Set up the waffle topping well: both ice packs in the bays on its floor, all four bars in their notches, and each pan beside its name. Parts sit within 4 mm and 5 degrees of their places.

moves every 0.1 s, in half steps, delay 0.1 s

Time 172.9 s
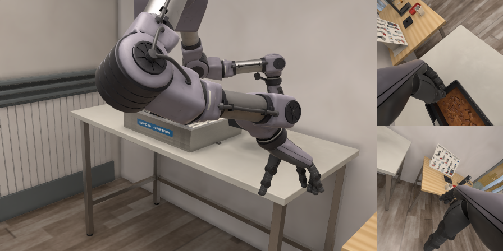C519 R560609452500600500595500531096t515488623i526605624m505606625r484606622l460602603e481534391 L582619632467589532437454563000t515460625i521445625m505444625r489448621l471449609e508565613

L448472592
L445474592500504503500
L446474590
L446476593499504501500
L448480592
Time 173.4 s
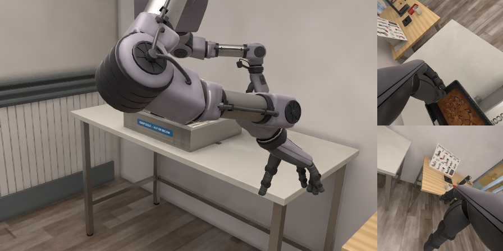C519 R560609452500600500595500531096t515488623i526605624m505606625r484606622l460602603e481534391 L568612656468589532440455566000t515460625i521445625m505444625r489448621l471449609e494547638

L448482592501504501500
L445488592501504501500
L446496593500504500500
L449510585499504501500
L458524571
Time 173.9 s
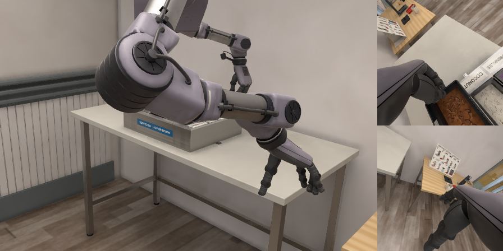C519 R560609452500600500595500531096t515488623i526605624m505606625r484606622l460602603e481534391 L554609680470590532442456568000t515460625i521445625m505445625r489449621l471449609e488526651

L473532544501502501500
L489532520
L499520504
hold
hold
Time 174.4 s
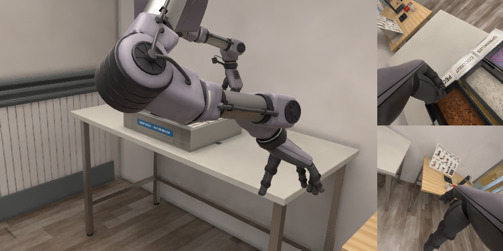C519 R560609452500600500595500531096t515488623i526605624m505606625r484606622l460602603e481534391 L547616690470590532443457570000t515460625i521445625m505445625r489449621l471449609e491532649

hold
L500498500503500503500
hold
Lt506467483m500512493
hold
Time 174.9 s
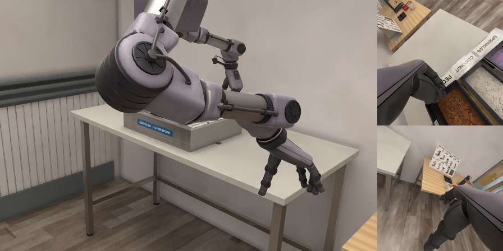C519 R560609452500600500595500531096t515488623i526605624m505606625r484606622l460602603e481534391 L547616690469589532443455569000t515460625i521445625m505445625r489449621l471449609e491532649

L501500501
L501508501503496500500
L501516501504492499500
L500528503504492499500
L500536503504496499500
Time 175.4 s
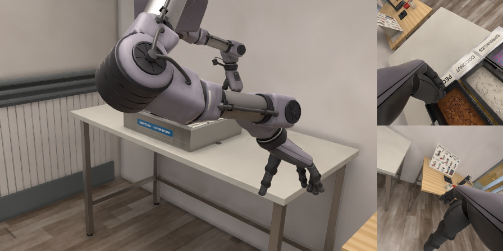C519 R560609452500600500595500531096t515488623i526605624m505606625r484606622l460602603e481534391 L547618690469589532441455567000t515460625i521445625m505445625r489449621l471449609e491533648

L501540501503498500500
L500538500
L501532499
L500526500
L501520501
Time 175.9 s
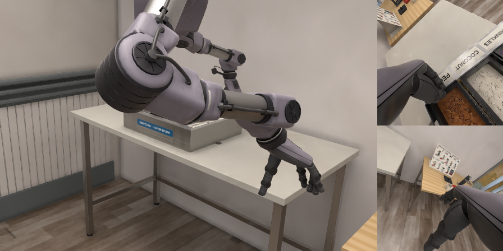C519 R560609452500600500595500531096t515488623i526605624m505606625r484606622l460602603e481534391 L547628691469589532439455565000t515460625i521445625m505445625r489449621l471449609e496541642

L500514500
hold
hold
L501498501
hold
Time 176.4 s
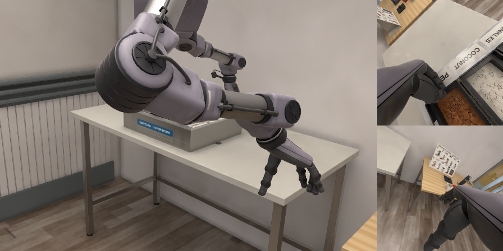C519 R560609452500600500595500531096t515488623i526605624m505606625r484606622l460602603e481534391 L547632690469589533439455565000t515460625i521445625m505445625r489449621l471449609e499544640

L500500500500500500500t504475489i499514494m500509496r500502499
L499498501t501491497i500505498m500503498r500501500
L500494503t500501500i500499500m500499500r500499500
Ll500499500
Lm500499500r500499500l500498500
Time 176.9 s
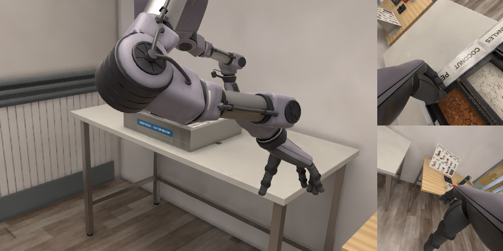C519 R560609452500600500595500531096t515488623i526605624m505606625r484606622l460602603e481534391 L547631691470590532439455566003t515462625i521443626m505444625r489448621l471449609e499543641

Lt500500499i500500499m500498500r500499500
Lt500502499i500498499m500497500r500497500l499496500
Lt500507499i501495499m500494500r499493500l498492500
Lt500506500m500496500r499493500l498492500
L500500497t500503500i500498500m500499500l499494500
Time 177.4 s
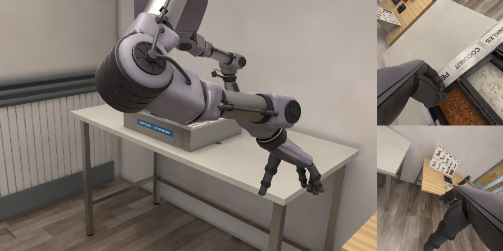C519 R560609452500600500595500531096t515488623i526605624m505606625r484606622l460602603e481534391 L547631691469589533439455565012t515466624i522440625m505439625r488443621l470442609e499543641

hold
Lr500499501
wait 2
L500486500
L500472500t500503500i500497500m500497500r500497500l499497500
L500454503t500506500i501494500m500493500r499493500l499493500
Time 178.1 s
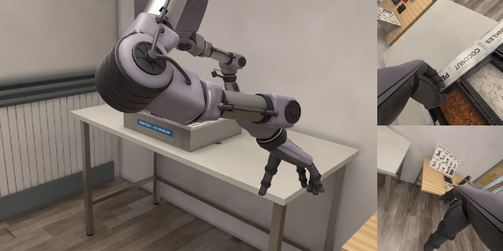C519 R560609452500600500595500531096t515488623i526605624m505606625r484606622l460602603e481534391 L547630690469589533439455565013t515468624i522439625m505439625r488439622l469438609e498543641

L499440501t500509500i501491500m500490500r499491500l498491500
L499432501t500511501i501490501m500489501r499490500l498490500
L500438500t500511501i501489501m500489501r499490500l498490500
L501452499t500509500i501491500m500492500r499491500l498492500
L500468500m500495500
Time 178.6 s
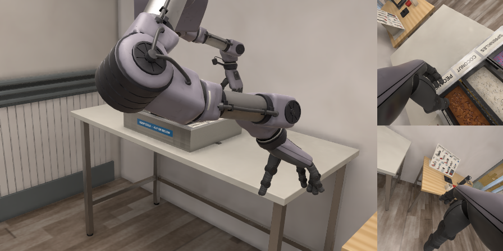C519 R560609452500600500595500531096t515488623i526605624m505606625r484606622l460602603e481534391 L547615691469589533439455565040t515480625i523426626m505425626r487426622l466425609e489529650

L500484500i500498500
L500494500
hold
hold
hold
hold
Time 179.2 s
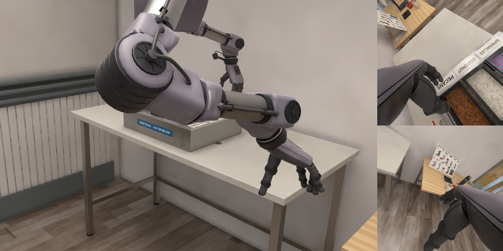C519 R560609452500600500595500531096t515488623i526605624m505606625r484606622l460602603e481534391 L547611691469589533439455565050t515485624i523421626m505421625r486420622l465421609e488524653

L507498487t500503500i500497500m500497500r500497500l499497500
L516496473t500507500i501494500m500494500r499494500l499496501
L528492455t500510500i501491500m500491500r499491500l499494501
L538490442
L548488429t500504500l500498500
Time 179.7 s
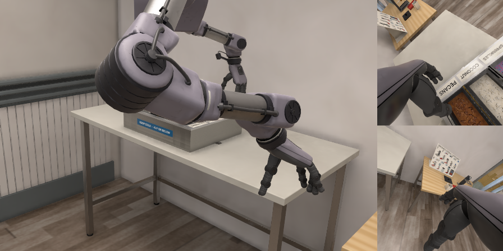C519 R560609452500600500595500531096t515488623i526605624m505606625r484606622l460602603e481534391 L552609684469589533439455565066t515493624i524413626m505413626r486413622l464414610e488524652

L551486424l499497499
L548486426
L541488436
L533492451
L521494467
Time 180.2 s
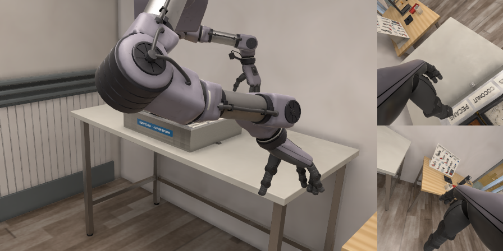C519 R560609452500600500595500531096t515488623i526605624m505606625r484606622l460602603e481534391 L564606666469589533439455565070t515496624i524411626m505411625r485411622l463412609e490533648

L510496484
L503500497
hold
hold
hold
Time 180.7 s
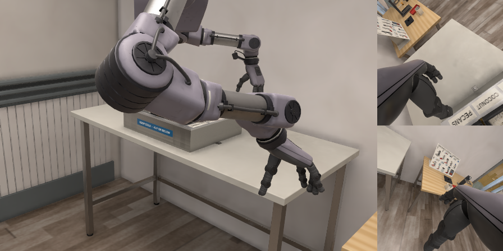C519 R560609452500600500595500531096t515488623i526605624m505606625r484606622l460602603e481534391 L566606663469589533439455565070t515496624i524411626m505411625r485411622l463412609e491537645

hold
hold
hold
hold
hold
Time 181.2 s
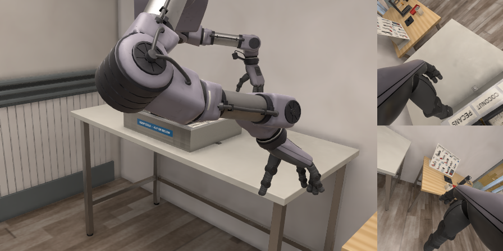C519 R560609452500600500595500531096t515488623i526605624m505606625r484606622l460602603e481534391 L566606663469589533439455565070t515496624i524411626m505411625r485411622l463412609e491537645

done
